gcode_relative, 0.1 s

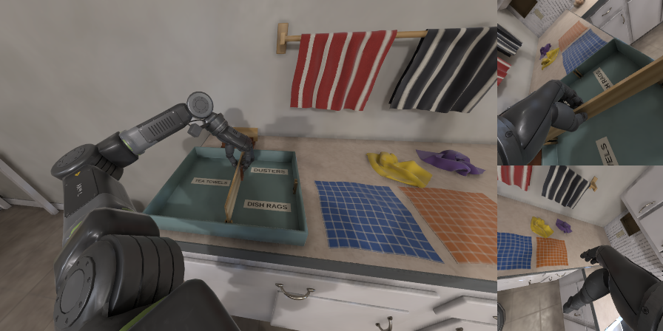R 416 -248 489, 0 0 -100, 100 0 0, 96, tips 15 -12 123, 21 106 124, 4 106 125, -13 107 122, -28 104 102. L 358 398 101, 0 -1 -100, -62 78 -1, 4, tips 15 -37 123, 20 -57 125, 4 -54 124, -12 -52 121, -27 -54 109. Base. Head 45 35. Camera 72 64 434, 56 58 -60, 71 -71 -3

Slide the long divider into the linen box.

T2 G91 G1 X-0.6 Y-0.7 Z-2.0 A0.0 B0.0 C0.0 S0.0
